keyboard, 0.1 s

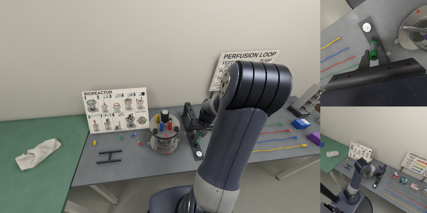R 230 624 416, 0 100 -1, -100 0 5, 23. Base. Head -7 44. Camera 763, 0 69 72, 100 0 0

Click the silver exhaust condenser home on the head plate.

> r6 x23
